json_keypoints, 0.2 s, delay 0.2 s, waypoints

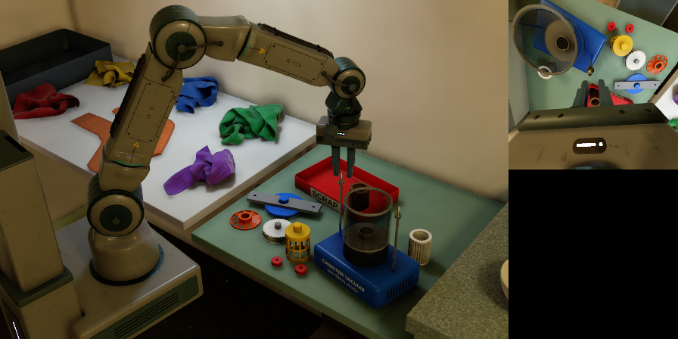R 496 -252 1007, 1 -1 -100, -48 88 -1, 19. Base. Camera -426 -1059 1792, 54 65 -54, 75 -66 -5
{"arm": {"points": [494.7, -251.1, 1126.7, 505.0, -268.9, 1006.9, 486.4, -235.1, 1006.5]}, "base": [0.0, 0.0, 0.000]}

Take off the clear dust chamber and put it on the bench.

{"arm": {"points": [442.2, -303.9, 1146.7, 453.8, -320.3, 1026.9, 430.8, -289.5, 1026.6]}, "base": [-0.3, 0.0, 0.001]}
